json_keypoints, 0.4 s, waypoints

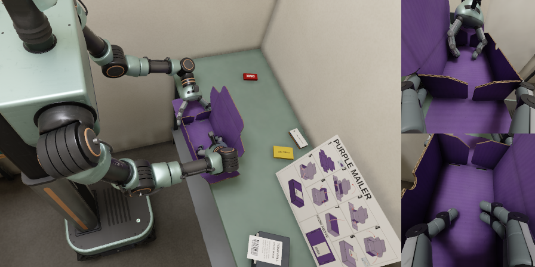R 496 -41 22, -2 67 -74, 97 19 15, 37, tips 0 -27 144, 12 27 147, -12 28 147. L 487 74 41, 1 -93 -37, -100 -3 6, 126, tips 0 84 140, 12 -77 144, -12 -70 146. Base. Camera 192 -572 1136, 23 45 -86, 95 -29 10
{"right": {"points": [498.9, -122.2, 110.8, 468.5, -46.9, 18.0, 524.0, -35.8, 26.5], "thumb": [0.0, -26.8, 144.4], "index": [11.5, 27.5, 146.6], "middle": [-11.5, 27.6, 147.1]}, "left": {"points": [486.0, 185.1, 86.1, 413.9, 71.4, 45.8, 559.7, 76.1, 36.9], "thumb": [0.0, 83.9, 139.9], "index": [11.5, -77.0, 144.2], "middle": [-11.5, -70.3, 146.4]}, "base": [0.0, 0.0, 0.000]}

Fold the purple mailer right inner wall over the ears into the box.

{"right": {"points": [496.0, -122.8, 138.2, 454.3, -51.2, 43.6, 527.0, -34.8, 53.8], "thumb": [0.0, -42.9, 147.7], "index": [11.5, 27.6, 146.6], "middle": [-11.5, 29.0, 146.8]}, "left": {"points": [486.3, 182.5, 85.0, 414.6, 68.8, 44.4, 560.3, 73.8, 35.6], "thumb": [0.0, 82.0, 140.9], "index": [11.5, -78.1, 143.3], "middle": [-11.5, -66.8, 147.6]}, "base": [0.1, 0.0, 0.000]}
